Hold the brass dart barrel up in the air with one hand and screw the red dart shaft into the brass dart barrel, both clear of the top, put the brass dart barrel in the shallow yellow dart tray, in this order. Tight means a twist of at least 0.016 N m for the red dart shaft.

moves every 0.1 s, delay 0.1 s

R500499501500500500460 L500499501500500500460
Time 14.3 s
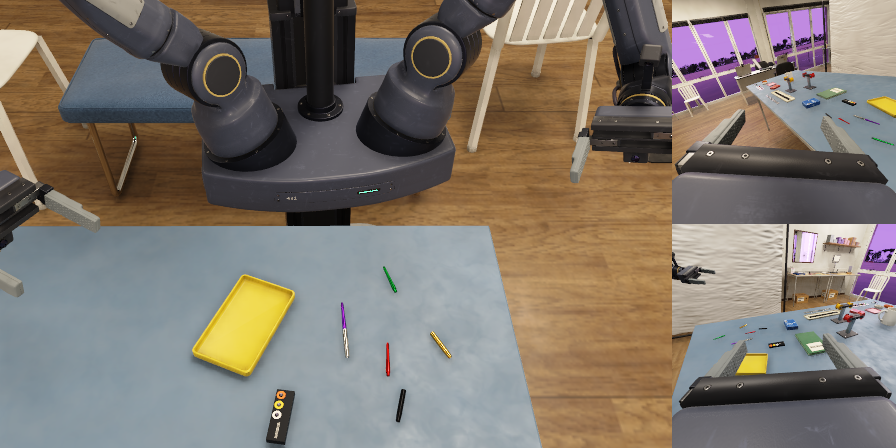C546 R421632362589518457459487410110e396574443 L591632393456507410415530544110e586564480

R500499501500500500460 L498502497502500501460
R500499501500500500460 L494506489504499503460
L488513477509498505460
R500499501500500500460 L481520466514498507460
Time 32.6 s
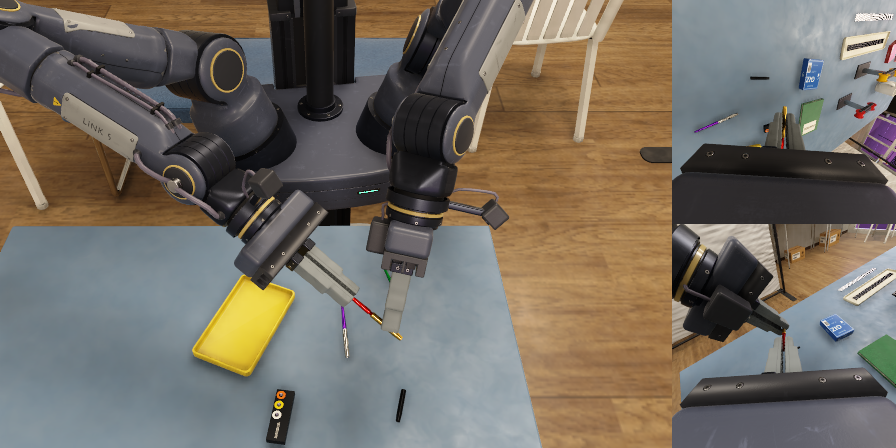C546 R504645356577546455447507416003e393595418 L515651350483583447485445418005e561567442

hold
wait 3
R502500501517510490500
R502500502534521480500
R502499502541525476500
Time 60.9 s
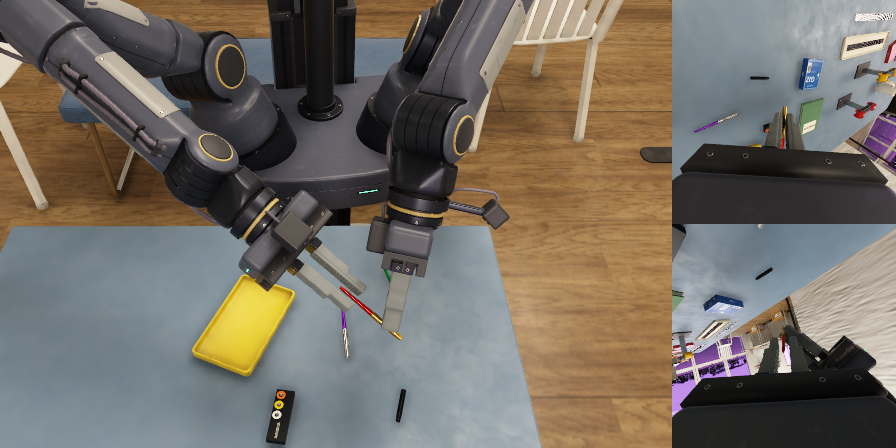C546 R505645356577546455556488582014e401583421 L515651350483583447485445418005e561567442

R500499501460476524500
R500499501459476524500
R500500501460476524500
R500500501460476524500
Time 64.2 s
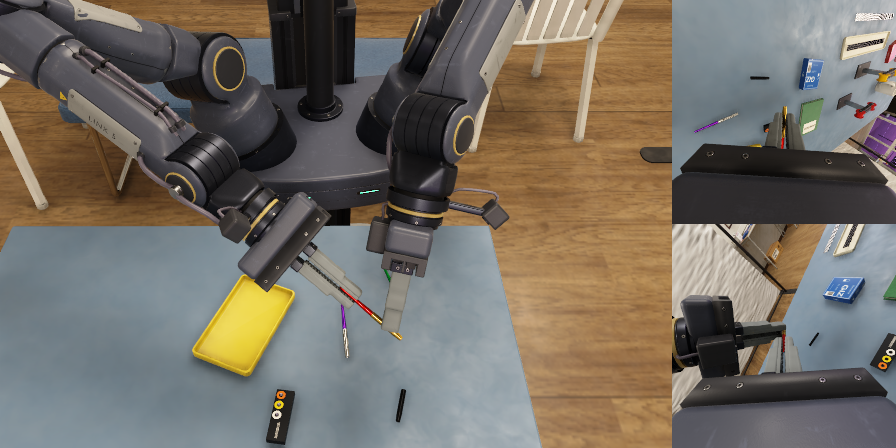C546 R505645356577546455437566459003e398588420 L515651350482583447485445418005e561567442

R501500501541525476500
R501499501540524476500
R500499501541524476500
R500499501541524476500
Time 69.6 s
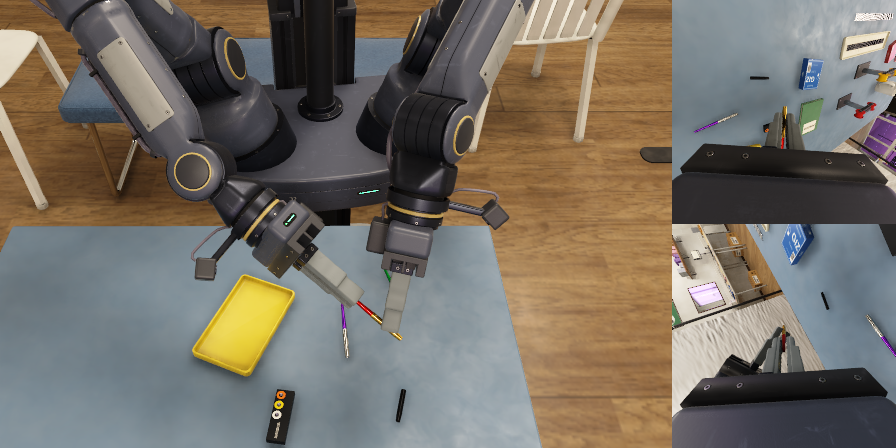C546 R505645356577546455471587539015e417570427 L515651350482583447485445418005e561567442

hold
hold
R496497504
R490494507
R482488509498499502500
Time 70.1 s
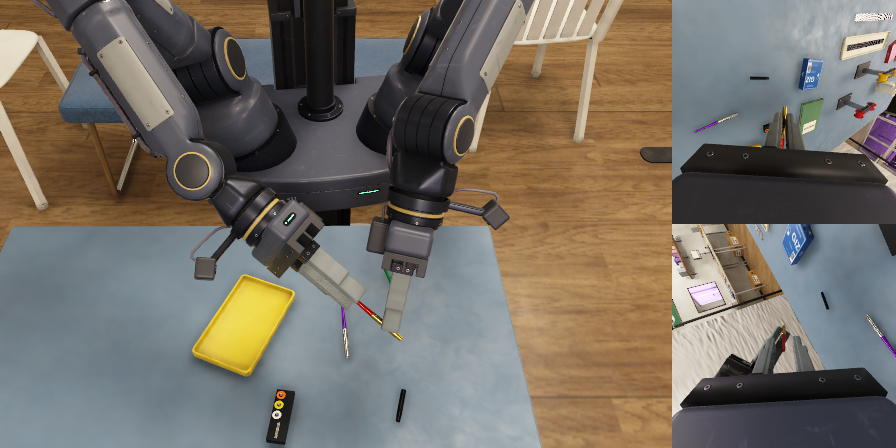C546 R505645356577546455471587539024e417570428 L515651350482583447485445418005e561567442

R475482510495499504500
R469477505490499507500 L496501503500503498500
R465474499485498511500 L489503504499508495500
R465473493481498515500 L480506506498514491500
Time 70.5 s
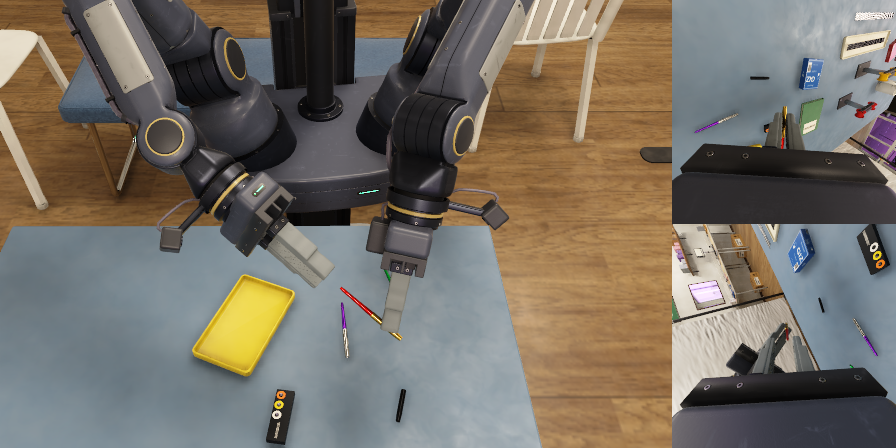C546 R494638359574546452465588531024e415564441 L514651351482583448483445418005e561567442

R464470490478498517500 L473509509498519487500
R464469489478498517500 L469511511498523485500
R465470490478497516500 L468511511497524486500
R466470490479497516500 L468512511497525486500
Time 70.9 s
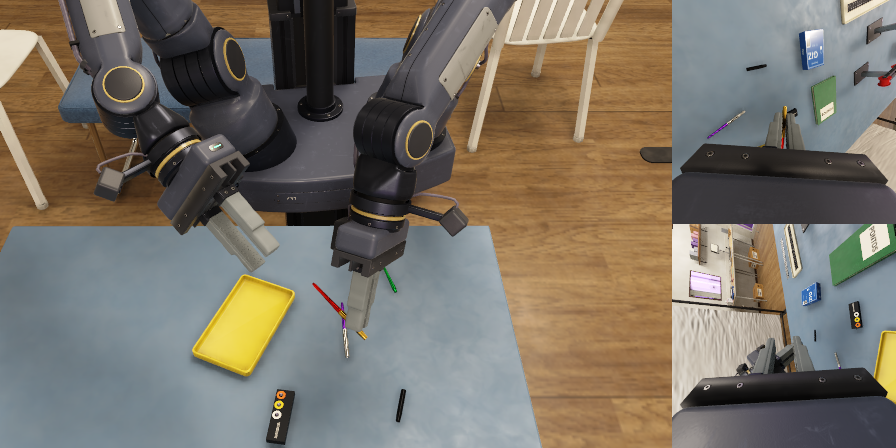C546 R478625355565546439444583503024e415560455 L503655354484585450452449429005e556568438

R469472491480498515500 L468512512497525486500
R476478493484499512500 L468512512497525487500
R484485496490499507500 L469512513497525487500
R493491498495499504500 L469513513497526487500
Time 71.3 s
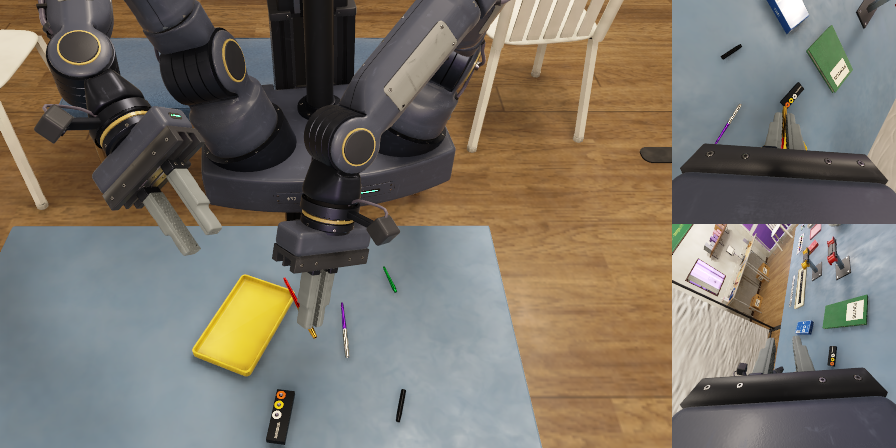C546 R466615351558541430429568481024e416559463 L491660358483586452423458451005e549571433

R498497500 L470512513496526488500
R501499501 L471512513496526489500
L473512513495526489500
L474513513495526489500
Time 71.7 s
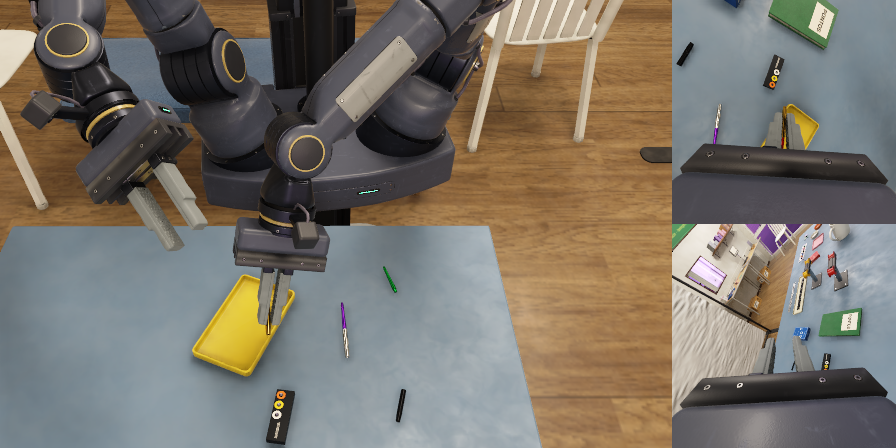C546 R463612350557539428426563475024e416559464 L476666364482588455403476493005e542575428

L475514513495525489500
L479517510495522490500
L485520508496519492500
L493519505497513495500
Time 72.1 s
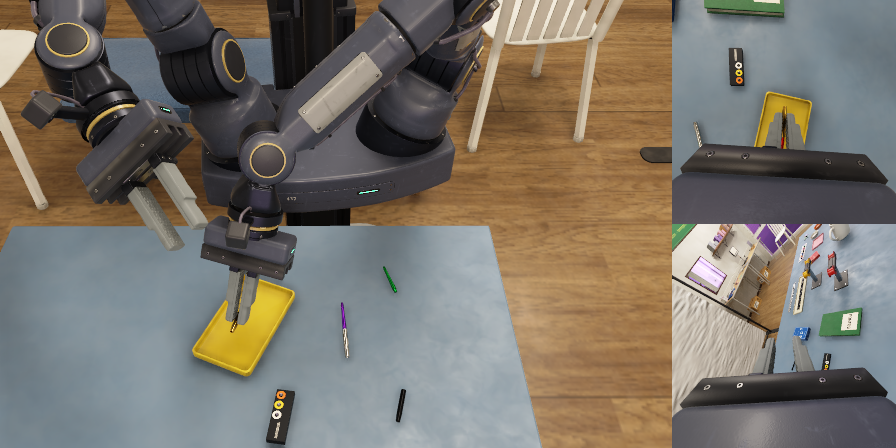C546 R463612350557539428426563476024e416559464 L465673368480588456405493530005e535579424

L499514502499507497500
L500508501
hold
L501499501
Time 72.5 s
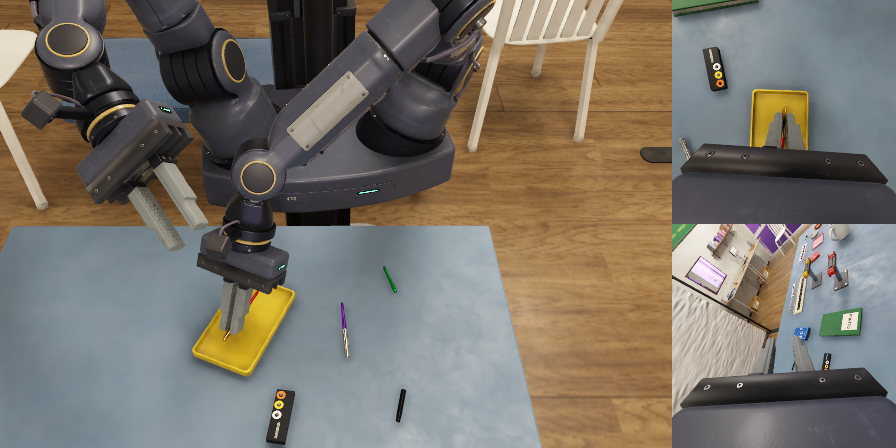C546 R463612350557539428426563476024e416559464 L463680369479588457410500543005e532582422

hold
L501499501499500500500
hold
L501500501
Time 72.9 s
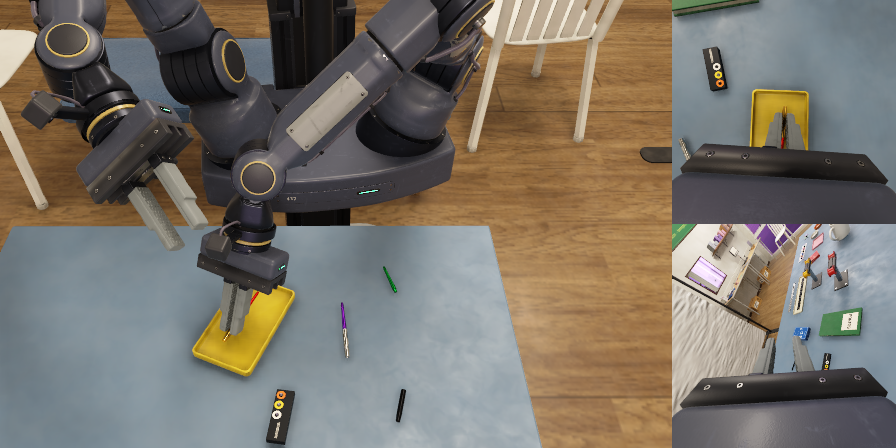C546 R463612350557539428426563476024e416559464 L463680369479588456410500543005e532582422

L501502501
L501503501
L501503501
L501504501
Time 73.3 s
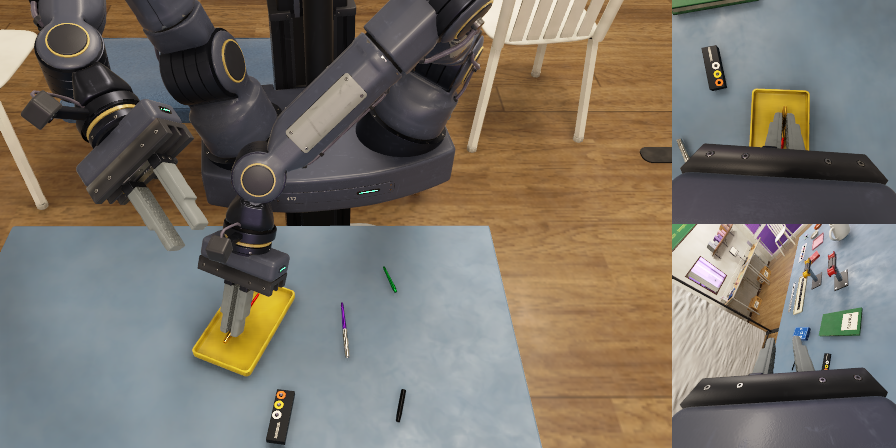C546 R463612350557539428426563476024e416559464 L463681369479588456410500543005e532583422

L501504500
L500503500
L500503501
L501503502
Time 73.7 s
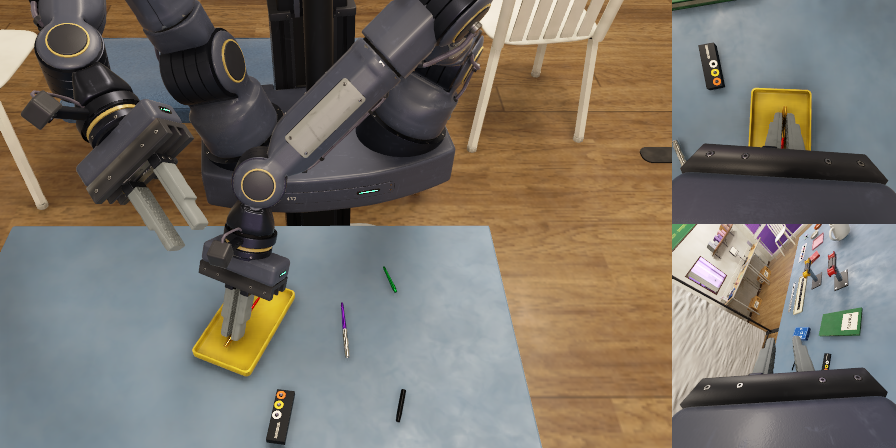C546 R463612350557539428426563476024e416559464 L463683369479588456410500543005e531583421

L501503501
L501503501
L501499501
hold
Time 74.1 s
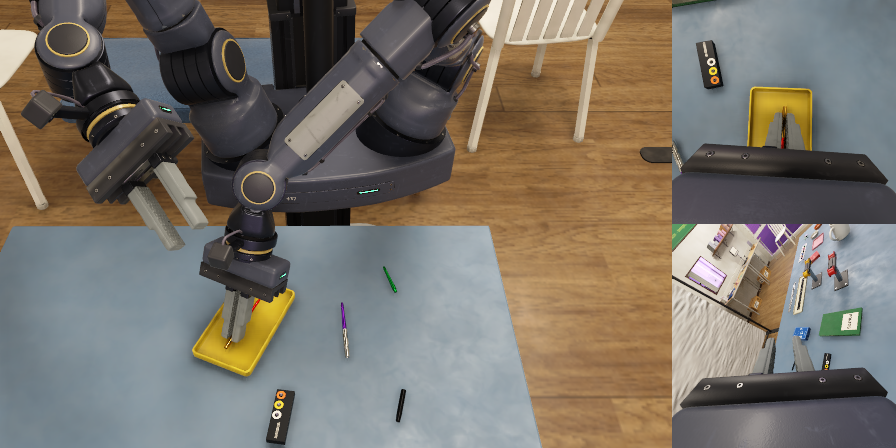C546 R463612350557539428426563476024e416559464 L463684369479587456410500543005e530584421

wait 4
L500499501500500500512
hold
hold
hold
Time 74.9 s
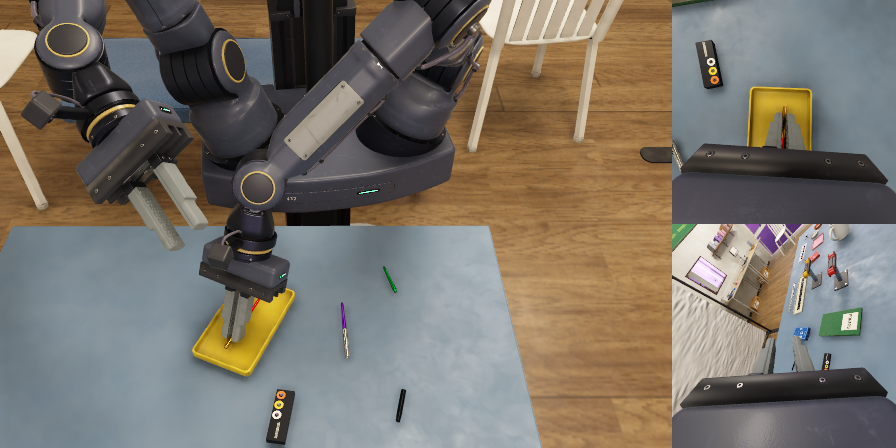C546 R463612350557539428426563476024e416559464 L463684369479588456410500543008e530584421

hold
L501495501
L501488501
L504477505
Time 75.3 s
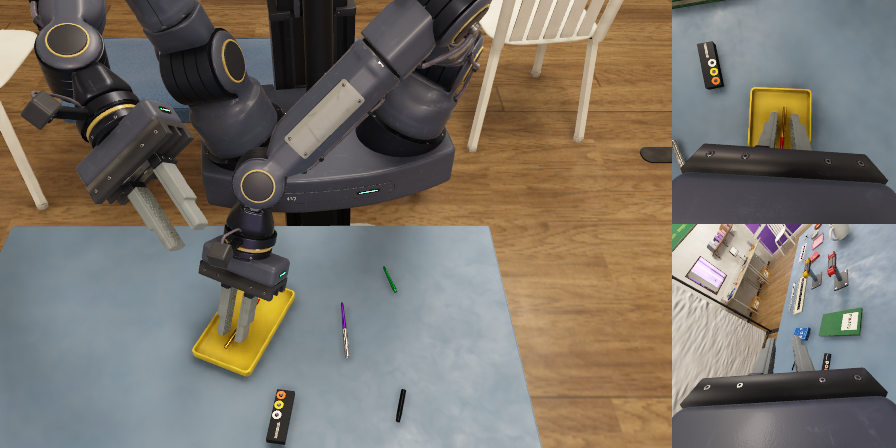C546 R463612350557539428426563476024e416559464 L463683369479588456410500543017e531584421

L507465510
L512456516
L516452521
L514460520
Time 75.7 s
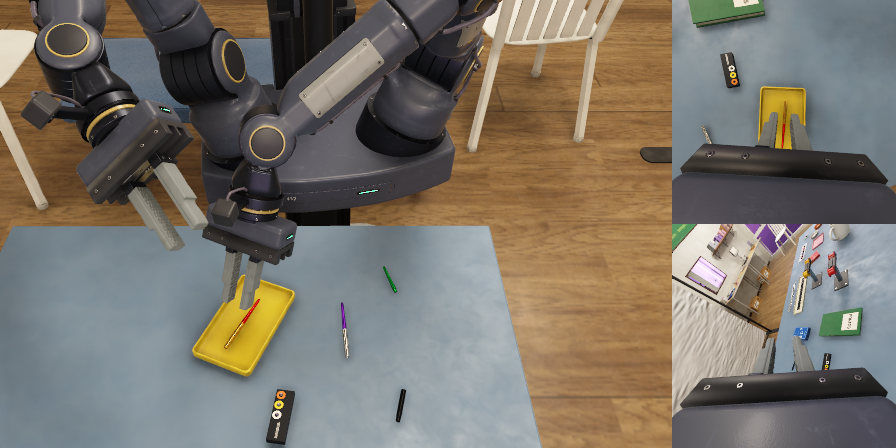C546 R463612350557539428426563476024e416559464 L466667374479587456410500543017e538576427

L510472515
L506485509
hold
hold
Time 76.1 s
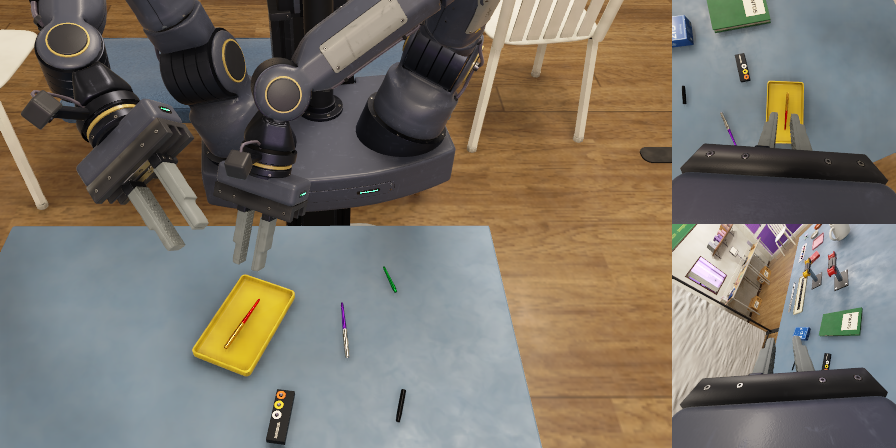C546 R463612350557539428426563476024e416559464 L470657379479587456410500543017e546570434

hold
hold
hold
hold
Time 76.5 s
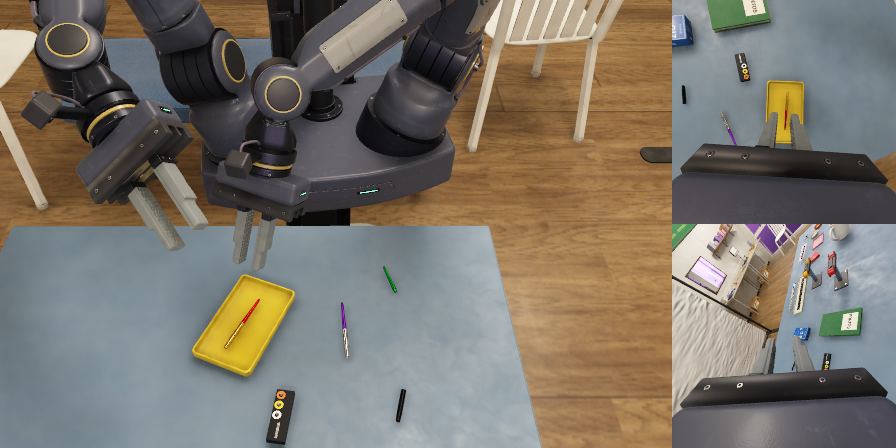C546 R463612350557539428426563476024e416559464 L470657379479588456410500543017e546570434

hold
hold
hold
hold
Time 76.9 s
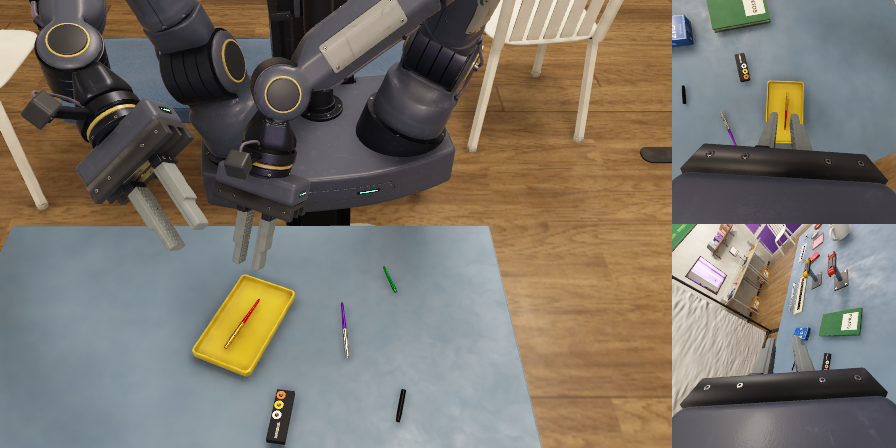C546 R463612350557539428426563476024e416559464 L470657379479588456410500543017e546570434

done
